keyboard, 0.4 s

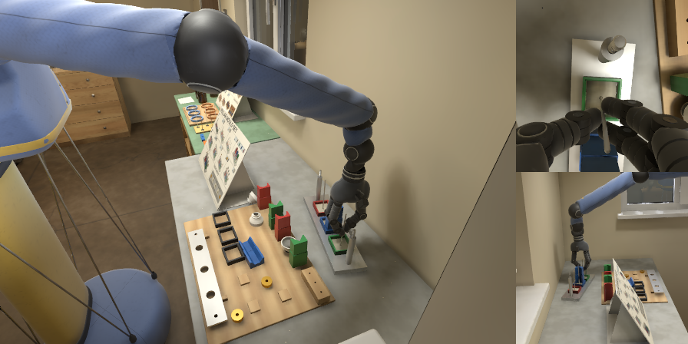R 239 632 649, -4 100 -5, -99 -5 -12, 0, tips 0 -11 176, 15 8 178, -15 6 177. Base. Camera 1471, -2 54 84, 100 4 0

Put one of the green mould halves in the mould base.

> z15 thumb 0 -8 0 index 0 9 0 middle 0 10 1
